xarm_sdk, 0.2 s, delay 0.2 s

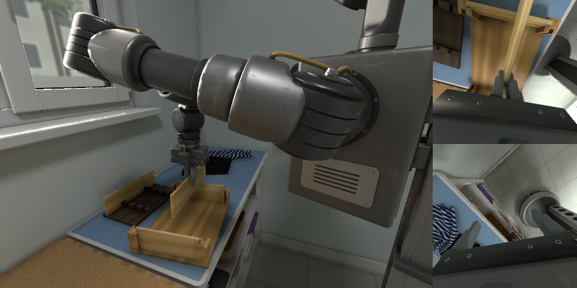R 399 -437 211, 0 0 -100, -100 0 0, 110. L 441 203 149, 2 1 -100, -88 -48 -2, 8. Base. Camera -36 549 456, 68 -67 -29, -70 -71 -2
right.set_servo_cartesian([398.7, -437.1, 211.1, 180.0, 0.1, -90.1])
right.set_gripper_position(850)
left.set_servo_cartesian([441.0, 202.8, 148.9, -178.8, 0.0, -61.6])
left.set_gripper_position(59)
base.move(0.0, 0.0, 0.0)

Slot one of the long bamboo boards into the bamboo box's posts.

right.set_servo_cartesian([398.8, -437.1, 211.2, 180.0, 0.1, -90.1])
left.set_servo_cartesian([354.6, 176.2, 136.7, -180.2, 0.1, -59.2])
left.set_gripper_position(0)
